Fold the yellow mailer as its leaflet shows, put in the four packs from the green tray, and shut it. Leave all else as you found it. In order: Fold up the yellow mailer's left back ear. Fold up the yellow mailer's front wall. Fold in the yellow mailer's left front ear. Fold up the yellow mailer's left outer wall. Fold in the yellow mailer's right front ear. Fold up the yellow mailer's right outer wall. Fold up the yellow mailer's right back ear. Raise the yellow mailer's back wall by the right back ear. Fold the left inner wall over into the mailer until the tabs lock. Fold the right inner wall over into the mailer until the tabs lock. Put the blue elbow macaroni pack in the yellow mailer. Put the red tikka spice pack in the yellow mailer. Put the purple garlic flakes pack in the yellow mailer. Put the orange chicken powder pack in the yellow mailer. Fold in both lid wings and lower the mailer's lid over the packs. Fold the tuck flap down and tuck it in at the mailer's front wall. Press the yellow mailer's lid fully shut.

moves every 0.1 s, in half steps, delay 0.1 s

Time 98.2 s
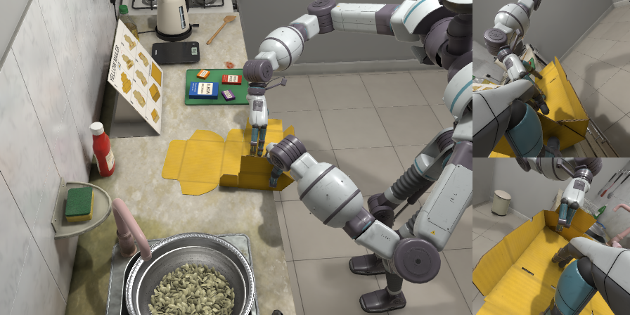C545 R523795571499600497492497400119t522489652i530630654m505629655e589732688 L529787521482598498501498400032t524478636i524406638m509445592e611762425

L479508521478520476500
Rm502494502 L481510521478518476500t498499500
L482506517481516478500t498499500
Rm502497502 L482490497497506488500
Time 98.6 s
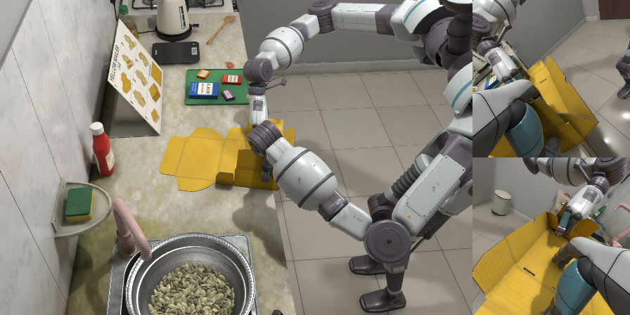C545 R523795571499600497492497400119t522488652i530630654m506626654e589732688 L526789524498599484485484402033t524478637i524406638m509445593e596757436

L483474472512492497500
Rm502498502 L483460449522484501500
Rm502499502 L483448439526484502500
Rm502500502 L483440437527488501500t501500500
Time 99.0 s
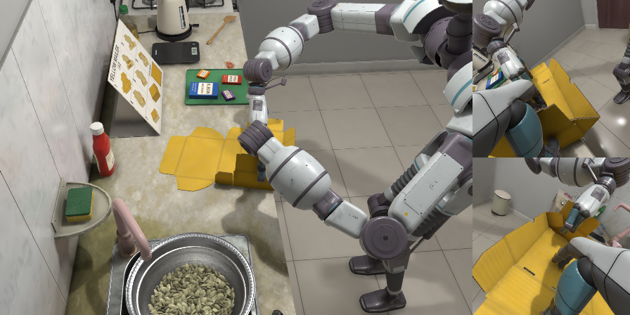C545 R523795571499600497492497400119t522489652i530630654m506626655e589732688 L523782518500600494491494401032t522478636i524406638m509445592e601756429

R503518500m502501501 L483434439524494498500t502500499i501502497
R504500505 L478430453517498498500i501505497
R503476512m502502501 L469434474508500499500t501500500i501508498
R503438522507502498500t500499500 L458450526494500501500i501510499
